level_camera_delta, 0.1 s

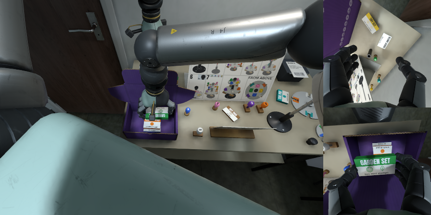R -21 520 281, 0 100 0, -100 0 1, 85, tips 0 -55 145, 23 48 146, 0 48 146, -23 48 146. L -35 426 506, -1 100 -2, -37 1 93, 93, tips 0 56 145, 23 -55 147, 0 -55 147, -23 -54 147. Base. Head 25 60. Camera 666, 0 87 50, 100 0 0

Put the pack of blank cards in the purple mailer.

R483506501501503501485t500513501i500493500m500493500r500493500 L501565521500522500501t500500500i500500500m500500500r500500500 B500500500
